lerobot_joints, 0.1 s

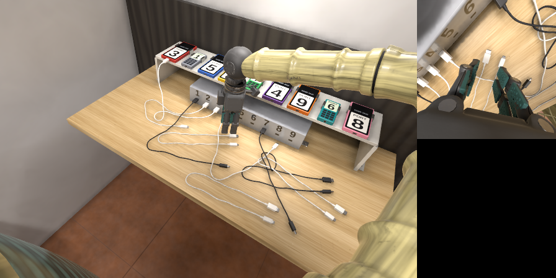R joints 106 41 62 104 98 71 -41, 743 -176 871, 0 0 -100, -99 -16 0, 40. Torso joints 613. Camera 145 -172 1427, 68 7 -73, 16 -98 6
{"j1.pos": 105.9, "j2.pos": 41.4, "j3.pos": 61.9, "j4.pos": 103.5, "j5.pos": 97.9, "j6.pos": 70.5, "j7.pos": -41.4, "grip.pos": 36, "t1.pos": 613.3}

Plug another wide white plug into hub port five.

{"j1.pos": 105.2, "j2.pos": 41.1, "j3.pos": 61.6, "j4.pos": 102.9, "j5.pos": 97.5, "j6.pos": 69.9, "j7.pos": -41.6, "grip.pos": 23, "t1.pos": 613.2}
